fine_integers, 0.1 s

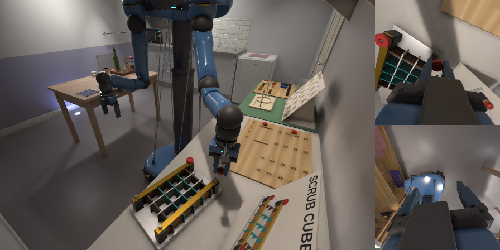R 396 -237 880, 0 0 -100, 0 -100 0, 94. L 589 526 926, 0 0 -100, -7 100 0, 28. Base. Camera 1052 610 1400, -77 -37 -53, -44 90 1
39598,-23724,88030,31406,4,56,9400,58887,52575,92558,1146,-31353,46,2812,0,0,0

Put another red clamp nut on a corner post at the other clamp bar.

39581,-23722,88037,31410,3,60,9400,60926,51865,92800,1953,-31380,-20,0,10,-4,0
